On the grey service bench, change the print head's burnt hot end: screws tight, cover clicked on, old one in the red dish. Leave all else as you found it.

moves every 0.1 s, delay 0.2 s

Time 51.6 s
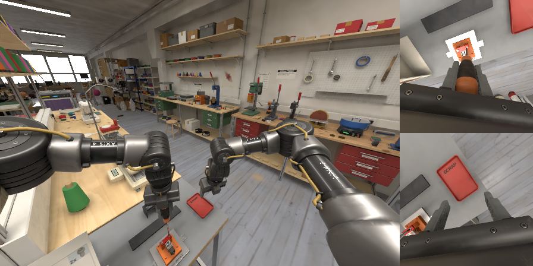C524 R511634370489595529594500535070e576548348 L468619334500600500596500528029e422530299

L501503501500441499500e502504502
L501503502500441499500e501502501
L501503502500441500500e502500500
L500503502500441500500e501502501
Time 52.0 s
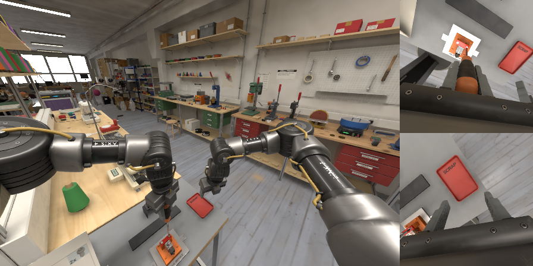C524 R511634370489595529594500535070e576548348 L469619334500600500543500590029e422531299

L500503502500441500500e500502501
L499503502500441500500e499503501
L499503501500441500500e500501500
L499503501500445500500e499502500
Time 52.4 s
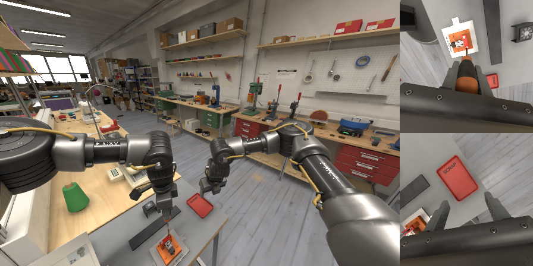C524 R511634370489595529594500535070e575548348 L469619335499600500473500596029e423531299

L499503501500464500500
hold
hold
L500503500500499500500
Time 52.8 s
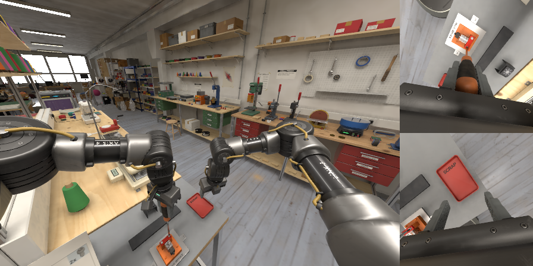C524 R511634370489595529594500535070e576548348 L469619336499600500412499547029e423531299

hold
hold
L499499500
L499495500500503499500
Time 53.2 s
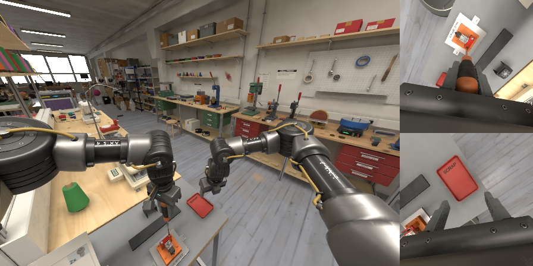C524 R511634370489595529594500535070e576548348 L469619336499600500411499545029e423531299

L500495500499522499500
L501497499500544500500
L502499498500555500500e507485495
L501499497500557500500
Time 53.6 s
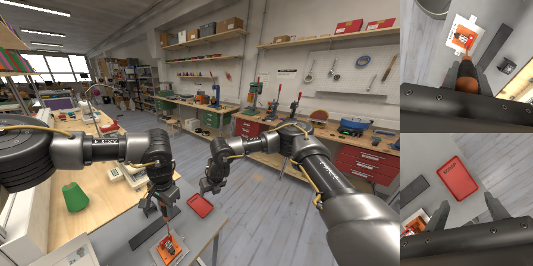C524 R512634370489595529594500535070e576548347 L469618335500600499422500562029e423529298

L500499498500558500500
L499500499500558500500
L499500498500557500500e508486495
L499500498500557500500
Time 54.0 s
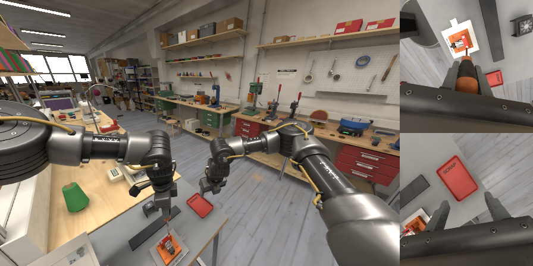C524 R511634370489595529594500535070e575548348 L469617335500600500493500600029e425524297

L499500498500558499500
L499500498500558499500
L498499499500558500500
L498499500500558500500e502496498
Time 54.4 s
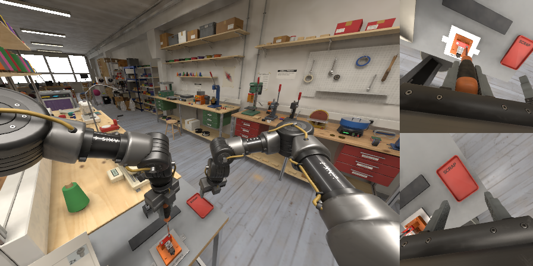C524 R511635370489595529594500535070e576548348 L469618334500600499561501580029e428519295

L499500500500557500500e498501500
L498500500500557499500e496502501
L498500500500558500500e498501500
L498500501500558500500
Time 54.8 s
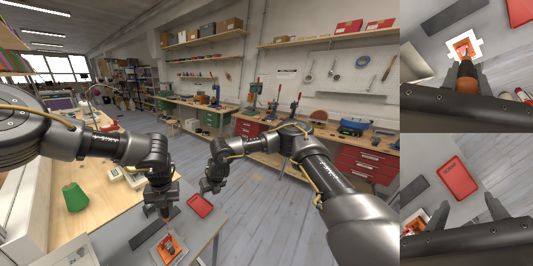C524 R511635370489595529594500535070e576548348 L468618334500600500600500499029e429517294

L499500501500558500500e500500500
L499499501500558500500e499501501
L500500501500558500500e498502501
L499500501500557500500e499502501
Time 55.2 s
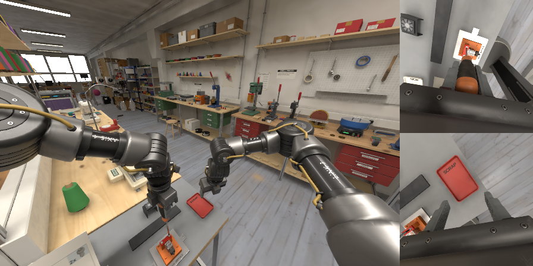C524 R511634370489595529594500535070e576548348 L467618334500600500567500425029e429517293

L500500501500557499500
L500500501499558499500e501500500
L501500501500558500500e500504502
L501500501500554500500
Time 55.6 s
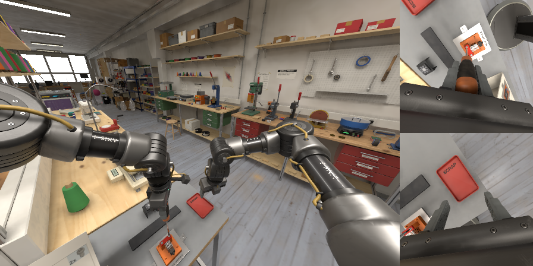C524 R511635370489595529594500535070e576548347 L467618335500600500490500400029e429517294

L500503501500534500500
L500505500500509500500
L500504499500479500500
L499504498500456500500
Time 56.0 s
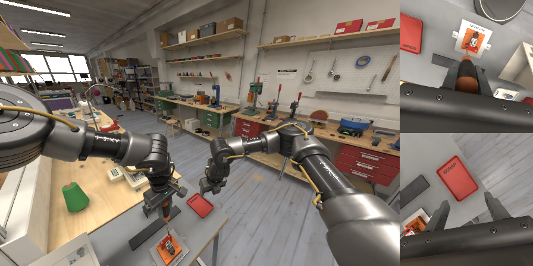C524 R511634370489595529594500535070e576548348 L467619336500600500435500424029e430517294

L499504499500445500500
L499503499500442499500
L499503498500441499500
L500503498500442500500
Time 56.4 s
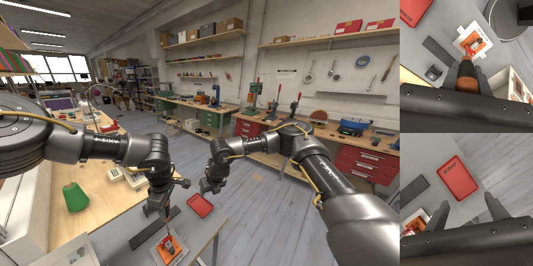C524 R511634370489595529594500535070e576548348 L467619335499600500490500401029e427520295

L500503498500441500500
L500503499500441499500e493514505
L501503499500442499500
L501503499500442500500
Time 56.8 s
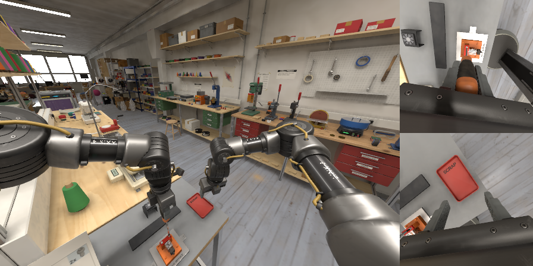C524 R511634370489595529594500535070e575548348 L467619335499600500566501425029e423526297

L501503499500442500500e497510503
L501503500500440499500e499503501
L502503500500441500500
L502503500500441500500e502502501
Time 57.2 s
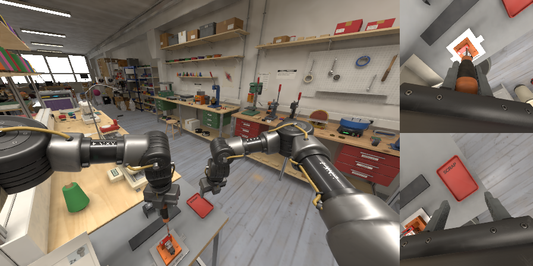C524 R511635370489595529594500535070e576548348 L468619334500600500600500498029e422530299

L502503501500441500500e501503501
L501503501500441499500e500502501
L501503501500442500500e502499500
L501503501500442500500e501500500
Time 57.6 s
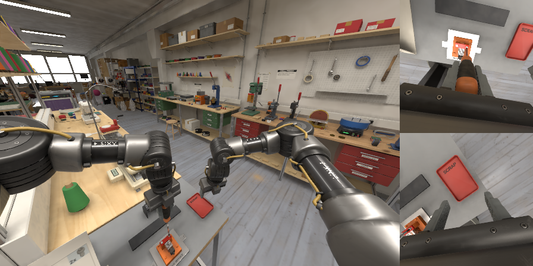C524 R511634370489595529594500535070e576548348 L469619334499600500569500573029e422530299

L501503501500441500500e501502501
L500503502500441500500e500503501
L500503502500441500500e500503501
L499503502500441500500e499504501
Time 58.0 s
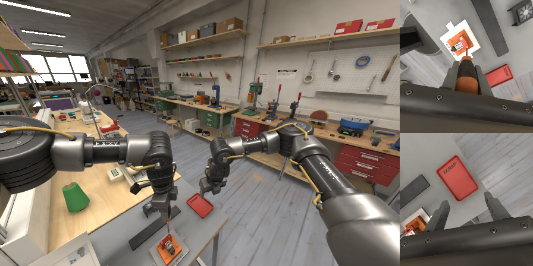C524 R511635370489595529594500535070e576548348 L469619335499600500503500600029e423530299

L499503502500441500500e499503501
L499503501500445500500e500503501
L499503501500464500500
hold
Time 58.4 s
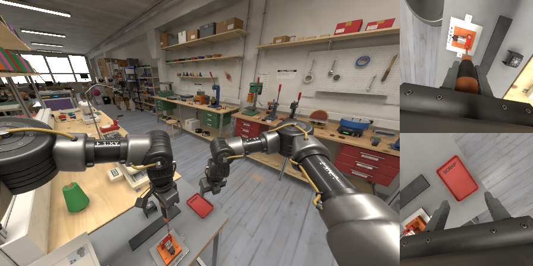C524 R511635370489595529594500535070e576548348 L469619336500600500422500562029e423531299

hold
hold
L500499500
L500496500500503500500
L500495499500522500500
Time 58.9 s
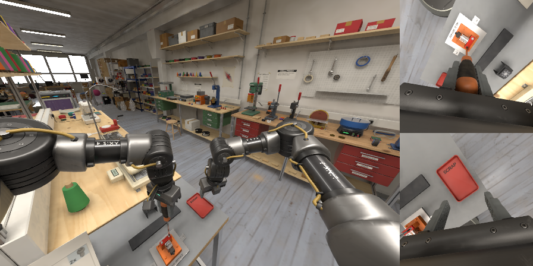C524 R511635370489595529594500535070e576548348 L469619336500600500411500545029e423531299

L500497498500544500500e504485495
L501499498500555499500
L501499498500556499500
L500499498500557500500
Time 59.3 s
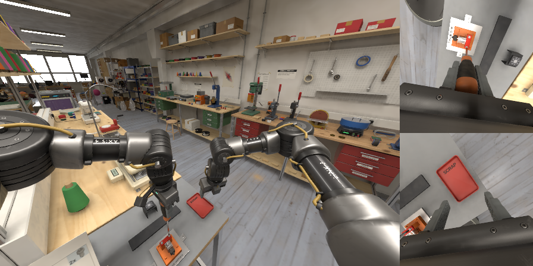C524 R511635370489595529594500535070e576548347 L469618335500600500436500577029e424528298

L499500499500558500500e508485494
L500500499500558500500
L500499498500557500500
L499499498500558500500
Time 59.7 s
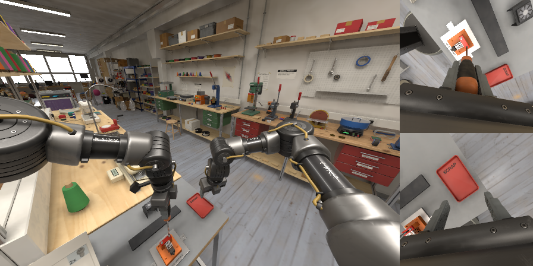C524 R511634370489595529594500535070e576548347 L469618335500600499513501599029e426522296

L498500498500557499500
L498500499500557499500e503492497
L498500499500558500500e501497499
R500500500 L498500500500558500500
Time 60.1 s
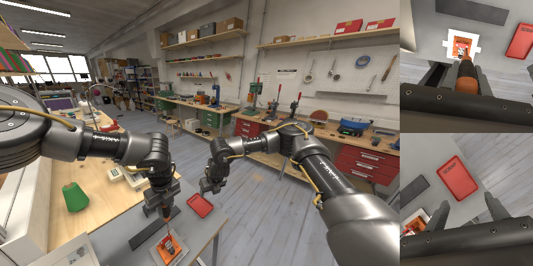C524 R511634370489595529594500535070e575548348 L468618334500600499576500565029e429518294

L499500500500557500500e499500500
L499499500500557500500e496502501
L499500501500558499500
L498500501500557499500e499501500
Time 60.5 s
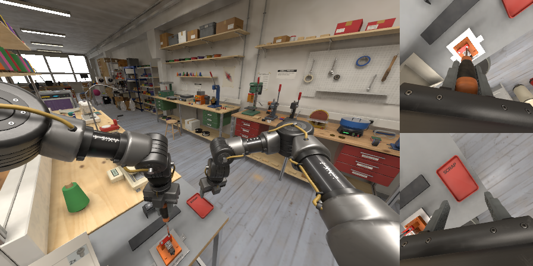C524 R511635370489595529594500535070e575548348 L468618334500600500598500478029e429517293

L498499501500558500500e499501500
L499499501500557500500e499501500
L500500502500557500500e499502501
L500500501500557500500
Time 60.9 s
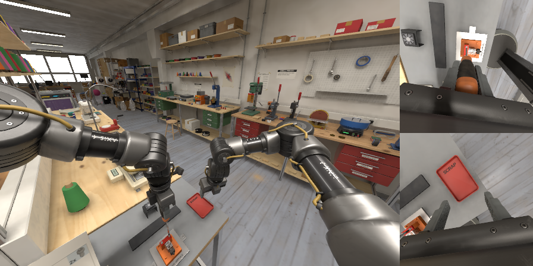C524 R512635370489595529594500535070e576548347 L467618335500600500550500413029e429517294

L500500501500557500500e501500500
L501500501500558500500e500502501
L501500501500554499500
L500503500500535500500e502501501
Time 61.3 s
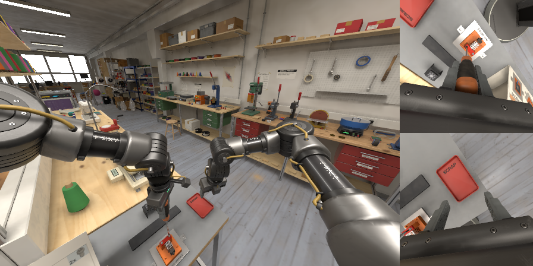C524 R511634370489595529594500535070e576548348 L467618335500600500470500405029e429517294

L500505500500510500500
L500505499500479500500
L499504499500456500500
L499504499500444500500
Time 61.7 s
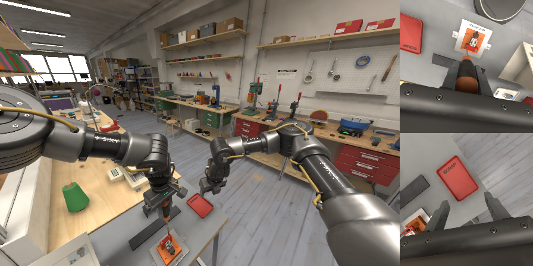C524 R511635370489595529594500535070e576548348 L467619336500600500438500422029e429518294

L499503499500442500500
L499503499500442500500
L500503498500442500500
L500503498500441500500
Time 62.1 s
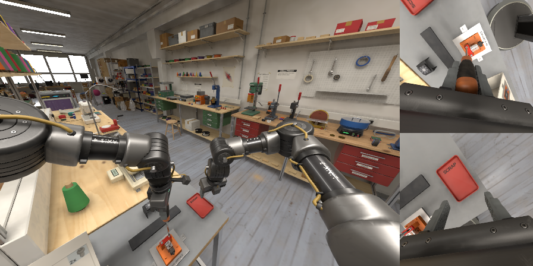C524 R511635370489595529594500535070e576548348 L467619335499600500510500401029e426522296

L500503498500441499500e494510503
L500503499500442499500
L501503499500442500500
L502503499499442500500e497512504
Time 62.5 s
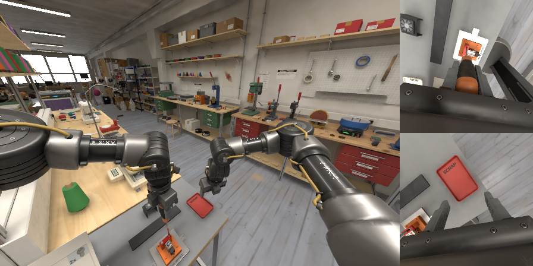C524 R511634370489595529594500535070e576548348 L467619335500600500581500441029e423527298

L502503499499441500500e500505502
L502503500500441500500e500503501
L501503500500441500500e501500500
L501503500500441500500e502500500
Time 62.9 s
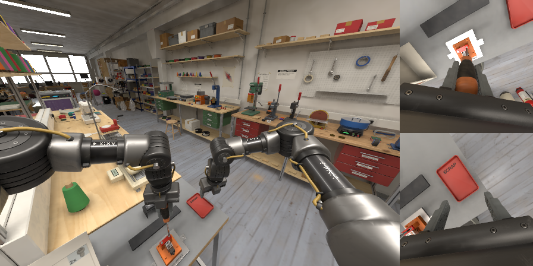C524 R511635370489595529594500535070e576548348 L468619334499600500598501519029e422530299

L501503501500442500500e501502501
L501503501500442500500e502502501
L501503502500441500500e501503501
L501503502500442500500e501502501
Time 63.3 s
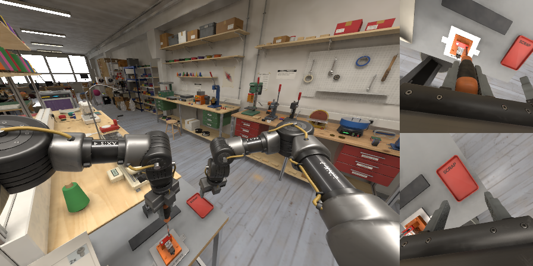C524 R511634370489595529594500535070e576548348 L469619334499600500552500585029e422530299

L500503502500441500500e500503501
L500503502500442500500e500503501
L499503502500442500500e499504501
L499503501500442500500e500500500
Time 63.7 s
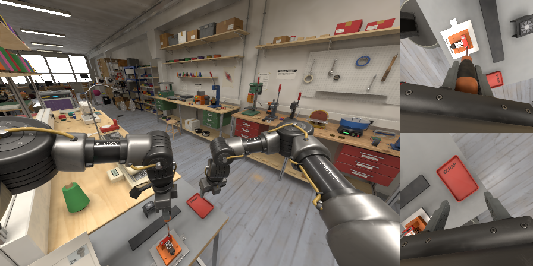C524 R511635370489595529594500535070e576548348 L469619335499600500472500596029e423530299

L499503501500446500500e498501500
L499503501500464500500
L500503500500485500500
L500503500
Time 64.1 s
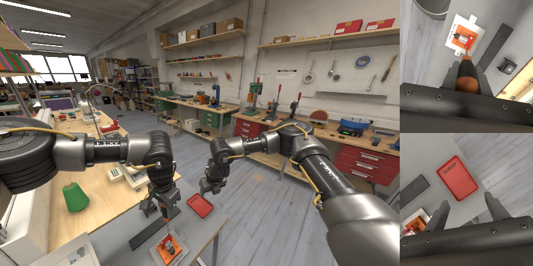C524 R511635370489595529594500535070e576548348 L469619336499600500413499550029e423531299

hold
hold
L499499500
L499496500500504499500
L500495500500523499500
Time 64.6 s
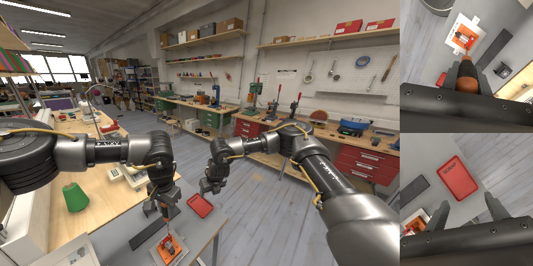C524 R511635370489595529594500535070e576548348 L469619336499600500410499544029e423531299

L501497499500543500500e505487496
L501499498500554500500
L501499498500557500500
L501499498500558500500e507485494
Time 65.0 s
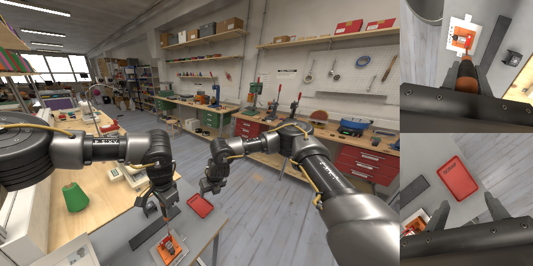C524 R512635370489595529594500535070e576548347 L469618335500600500436500577029e424528298

L500500498500558500500
L499500498500558500500
L499499498500558500500
L499499499500558500500e509485494
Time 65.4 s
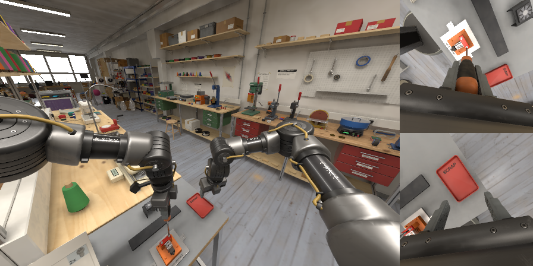C524 R511634370489595529594500535070e576548347 L469618334500600500513500599029e426522296

L499499499500558499500
L498500499500557499500e503493497
L498500499500557500500e499499499
L498500500500557500500
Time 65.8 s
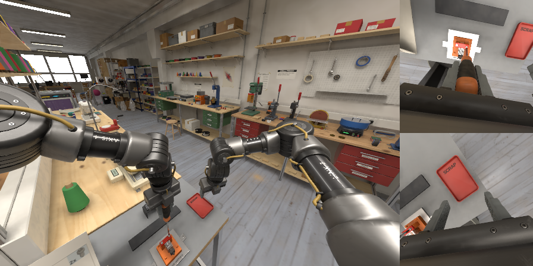C524 R511635370489595529594500535070e576548348 L468618334500600500582500557029e429517294

L498500500500557500500e499500500
L499499500500557500500e498501500
L499499500500558500500e498502501
L499500501500558500500e498502501
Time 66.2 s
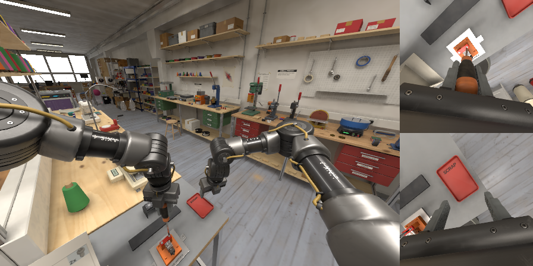C524 R511635370489595529594500535070e576548348 L468618334500600500598500478029e429516293

L499500501500558499500
L499500502500557500500e500500500
L499499502500558500500e500502501
L500500501500557500500e500502501
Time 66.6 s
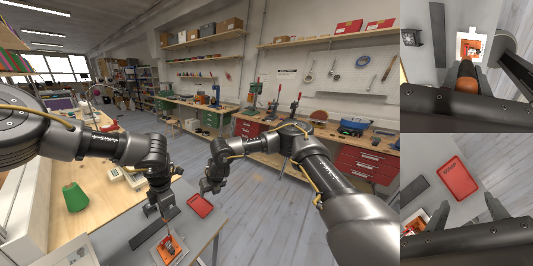C524 R511635370489595529594500535070e576548347 L467618335500600500550500413029e429517293

L500500501500557500500e501500500
L501500501500558500500e501501501
L501500501499555500500e502501501
L501503500499535500500
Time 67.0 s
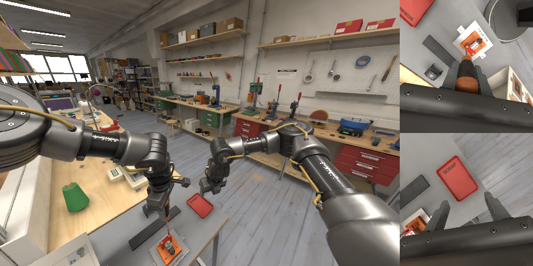C524 R511635370489595529594500535070e576548348 L467618335500600500470500405029e429517294

L500506500500510500500
L500504499500479500500
L499504499500456500500
L499503499500445500500
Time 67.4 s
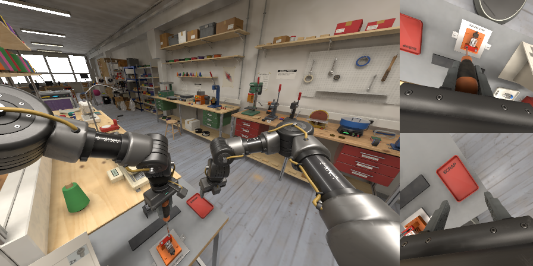C524 R511635370489595529594500535070e575548348 L467619336500600500438499421029e430518294

L499503499500442500500
L499503498500441500500
L500503498500441500500
L500503498500441500500
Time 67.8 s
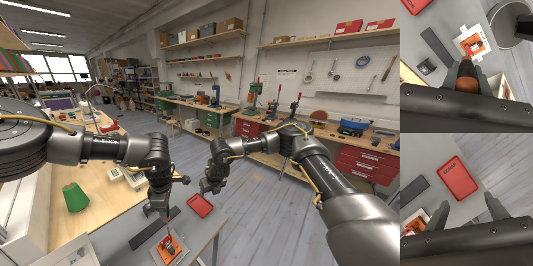C524 R511635370489595529594500535070e576548348 L467619335499600500510500401029e426522296

L500503498500441500500e494510503
L500503498500442499500
L501503498500442500500
L502503499499442500500e498511503
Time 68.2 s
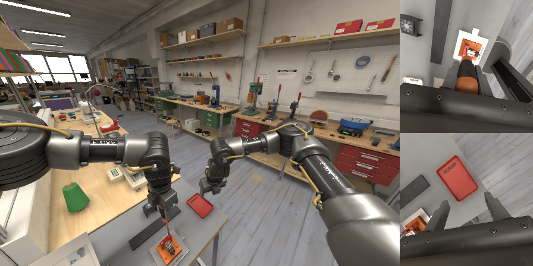C524 R511635370489595529594500535070e576548348 L468619335500600500581500441029e423527298

L502503500499441500500e501504501
L502503500500441500500e500503501
L502503500500442500500e500502501
L501503500500442500500e501500500
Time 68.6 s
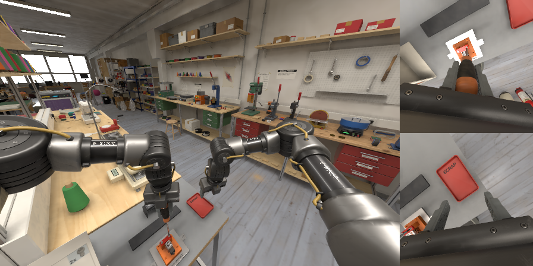C524 R511634370489595529594500535070e576548348 L468619334499600500598501519029e422530299

L501503501500441499500e501500500
L501502501500442500500e501501500
L501502501500442500500e501503501
L501503502500442500500e501502501
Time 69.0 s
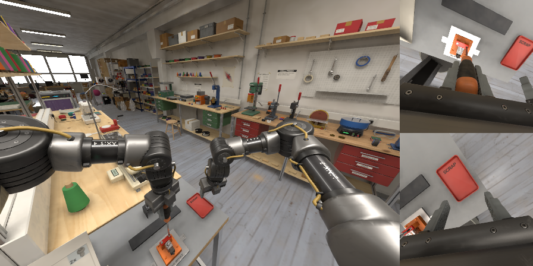C524 R511634370489595529594500535070e576548348 L469619334500600500552500585029e422530299

L500502502500442500500e501502501
L500503502500441500500e500503501
L499502502500441499500e499503501
L499502502500441499500e500500500
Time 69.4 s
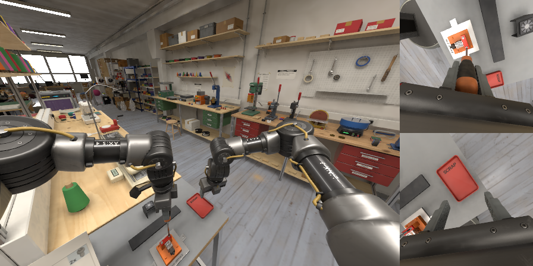C524 R511634370489595529594500535070e576548348 L469619335499600500473500596029e423530299

L499502501500445500500
L500502501500464500500e499503501
L500502500500485500500
hold
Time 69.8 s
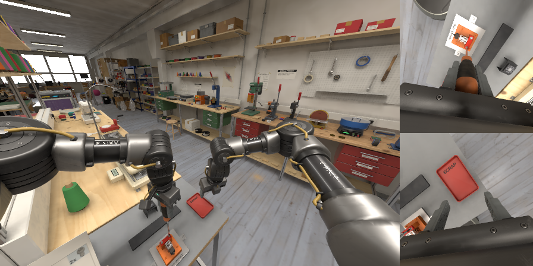C524 R511634370489595529594500535070e576548348 L469619336499600500413499550029e423531299

hold
hold
L500499500
L500496500500503499500
L500495500500521499500
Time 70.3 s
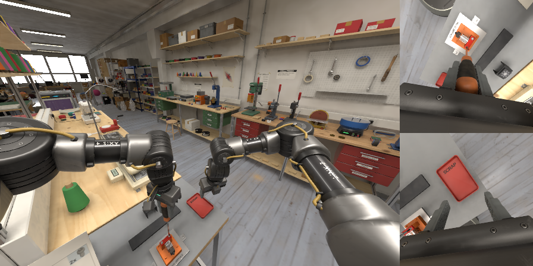C524 R511635370489595529594500535070e576548348 L469619336499600500410499544029e423531299

L500497499500540500500
L501499498500550500500
L501499498500553500500e507485495
L500499499500553500500
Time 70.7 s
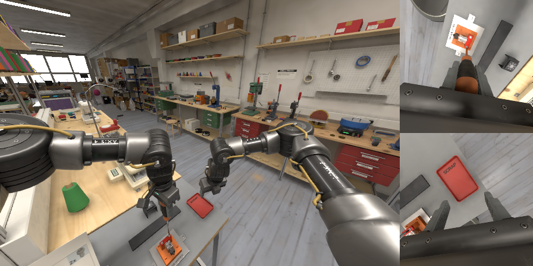C524 R512635370489595529594500535070e576548347 L469618335500600500426500568029e423529298

L500499498500552500500
L500500498500552500500
L499500498500553500500e507487495
L499500498500553500500
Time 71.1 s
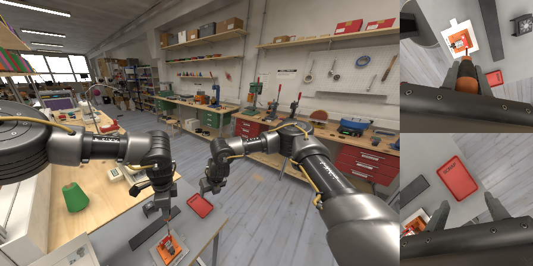C524 R511635370489595529594500535070e576548348 L469618335500600500493500600029e426523296

L499499499500553500500
L499499499500553500500
L499499499500553499500e503494497
L498500499500552499500e499499499
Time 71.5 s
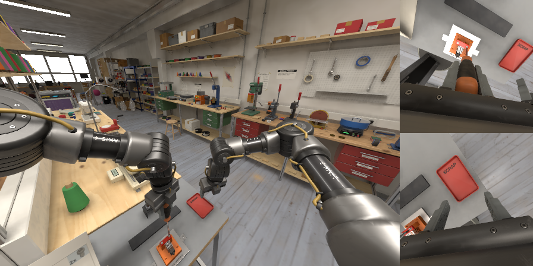C524 R511635370489595529594500535070e576548348 L469618334500600500563501578029e428519294

L498500500500552500500e499500500
L498500500500553500500e500500500
L499500500500553500500
L499500500500553500500e499501500
